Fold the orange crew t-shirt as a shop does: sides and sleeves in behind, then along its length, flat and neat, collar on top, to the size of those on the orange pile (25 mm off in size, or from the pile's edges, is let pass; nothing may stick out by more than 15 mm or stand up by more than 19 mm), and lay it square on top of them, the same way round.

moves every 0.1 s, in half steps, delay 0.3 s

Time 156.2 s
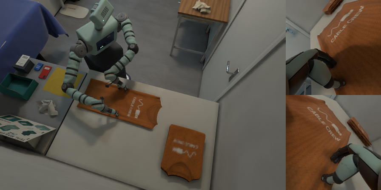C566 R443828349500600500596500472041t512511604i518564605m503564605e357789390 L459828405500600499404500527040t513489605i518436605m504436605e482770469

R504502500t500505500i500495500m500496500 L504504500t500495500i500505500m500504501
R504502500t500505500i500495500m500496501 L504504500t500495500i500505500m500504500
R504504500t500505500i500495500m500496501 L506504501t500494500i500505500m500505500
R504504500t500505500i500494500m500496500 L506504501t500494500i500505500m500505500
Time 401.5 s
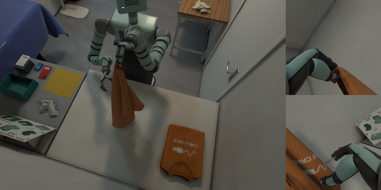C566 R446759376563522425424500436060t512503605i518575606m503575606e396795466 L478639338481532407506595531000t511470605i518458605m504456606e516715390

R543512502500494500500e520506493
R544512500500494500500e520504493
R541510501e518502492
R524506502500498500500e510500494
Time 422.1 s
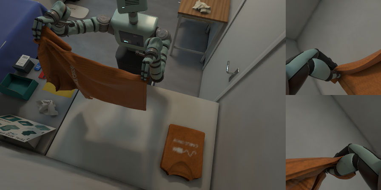C566 R389640373473537411489407465000t513529606i518542605m505538606e369703452 L503665339483545412509589544000t512470605i518458605m504456606e526737387

R502496504
R504496505
L505498503
hold
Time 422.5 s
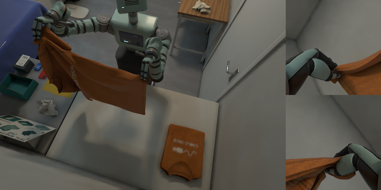C566 R389640373473536411489407466000t513529606i518542605m505538606e369703452 L502665339483545412509589544000t512470605i518458605m504456606e525737387

R502496504
L501496503
hold
hold
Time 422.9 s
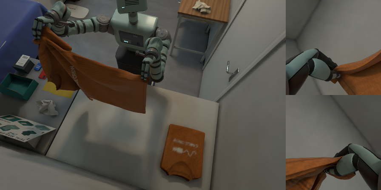C566 R389640373473536411489407466000t513529606i518542605m505538606e369703452 L503665339483545412509589544000t512470605i518458605m504456606e526737387

hold
hold
hold
hold
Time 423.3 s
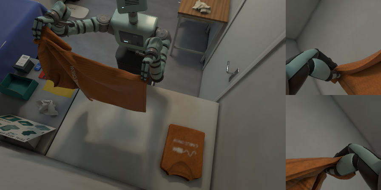C566 R389640373473536411489407466000t513529606i518542605m505538606e369703452 L503665339483545412509589544000t512470605i518458605m504456606e526737387

hold
hold
hold
hold
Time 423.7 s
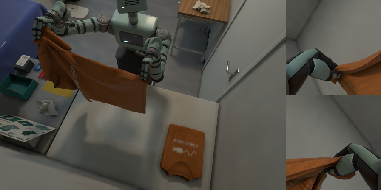C566 R389640373473536411489407466000t513529606i518542605m505538606e369703452 L503665339483545412509589544000t512470605i518458605m504456606e526737387

hold
hold
hold
hold
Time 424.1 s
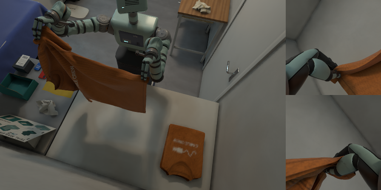C566 R389640373473536411489407466000t513529606i518542605m505538606e369703452 L503665339483545412509589544000t512470605i518458605m504456606e526737387

hold
hold
hold
hold
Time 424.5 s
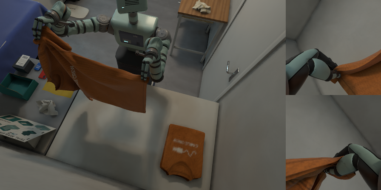C566 R389640373473536411489407466000t513529606i518542605m505538606e369703452 L503665339483545412509589544000t512470605i518458605m504456606e526737387

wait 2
B495502500
B487504500
B479507500
B470511500
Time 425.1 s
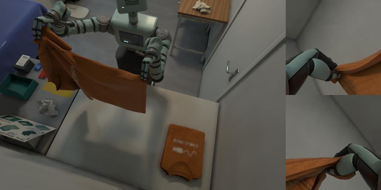C566 R389640373473536411489407466000t513529606i518542605m505538606e369703452 L503665339483545412509589544000t512470605i518458605m504456606e526737387

B461514500
B454515500
B449517500
Li495529481 B444520500
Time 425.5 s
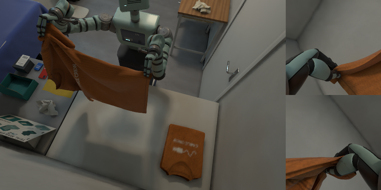C566 R393641380473536411489407465000t513529606i518542605m505538606e374703460 L507665346483546413509589545000t512470605i518458605m504456606e531737395

B440521500
B438521501
B436522501
B436523500
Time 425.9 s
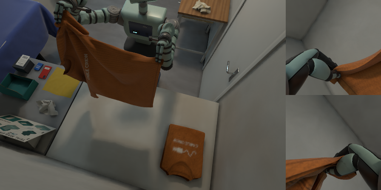C566 R408640400473536411489407466000t513529606i518542605m505538606e388703480 L521665366483545412509589544000t512470605i518458605m504456606e545737414

B437522500
B440520500
B444519500
B450518500
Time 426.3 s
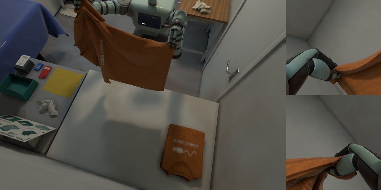C566 R425640425473536411489407466000t513529606i518542605m505538606e405703503 L539665390483545412509589544000t512470605i518458605m504456606e562737438

B456516500
B463513500
B471510500
B479507500
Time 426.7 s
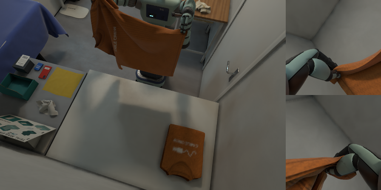C566 R441640446473536411490407466000t513529606i518542605m505538606e421703525 L555665412483545412509589544000t512470605i518458605m504456606e578737459

B488504500
hold
hold
hold
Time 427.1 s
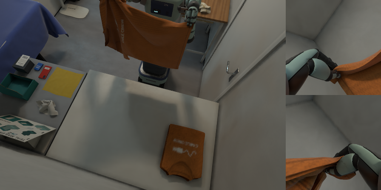C566 R450640458473536411490407466000t513529606i518542605m505538606e429703536 L564665423483545412509589544000t512470605i518458605m504456606e586737471

hold
hold
R506492513500500500500
hold
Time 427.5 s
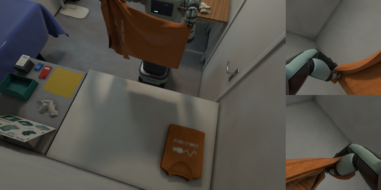C566 R449641457473536411489407465000t513529606i518542605m505538606e430703537 L563666423483546413509589545000t512470605i518458605m504456606e587737472

hold
hold
hold
hold
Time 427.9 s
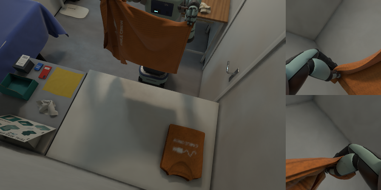C566 R450640459473536411489407465000t513529606i518542605m505538606e430703537 L564665424483545412509589544000t512470605i518458605m504456606e586737472

L503494506
hold
hold
hold
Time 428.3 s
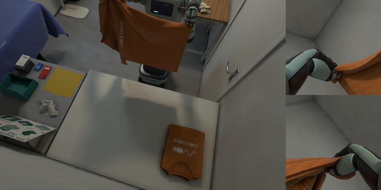C566 R449640458473537411489407465000t513529606i518542605m505538606e430703537 L563665423483545412509589545000t512470605i518458605m504456606e586737472

hold
hold
hold
hold
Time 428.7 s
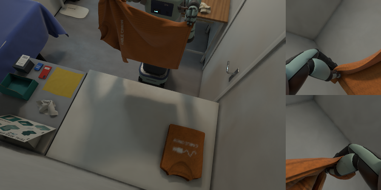C566 R450640458473536411489407465000t513529606i518542605m505538606e430703537 L564665424483545412509589544000t512470605i518458605m504456606e586737472

hold
hold
R502496504
hold
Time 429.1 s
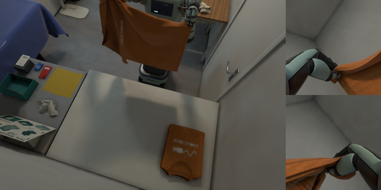C566 R450640458473537411489407465000t513529606i518542605m505538606e430703537 L564665424483545412509589544000t512470605i518458605m504456606e586737472

hold
hold
hold
hold
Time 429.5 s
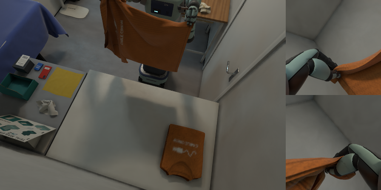C566 R450640458473537411489407465000t513529606i518542605m505538606e430703537 L563665424483545412509589544000t512470605i518458605m504456606e586737472

hold
hold
hold
hold
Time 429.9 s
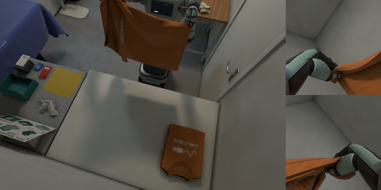C566 R450640458473536411489407465000t513529606i518542605m505538606e430703537 L564665424483545412509589544000t512470605i518458605m504456606e586737472

hold
hold
hold
hold
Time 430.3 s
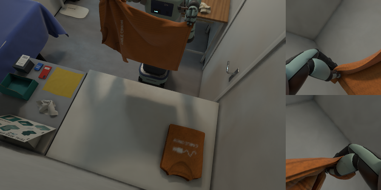C566 R450640458473536411489407465000t513529606i518542605m505538606e430703537 L563665424483545412509589544000t512470605i518458605m504456606e586737472

hold
hold
hold
hold
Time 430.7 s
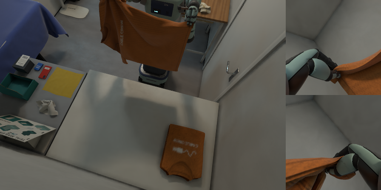C566 R450640458473536411489407465000t513529606i518542605m505538606e430703537 L564665424483545412509589544000t512470605i518458605m504456606e586737472

hold
hold
hold
hold
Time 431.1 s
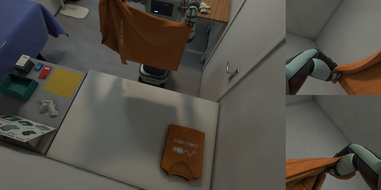C566 R450640458473536411489407465000t513529606i518542605m505538606e430703537 L563665424483545412509589544000t512470605i518458605m504456606e586737472

hold
hold
hold
hold
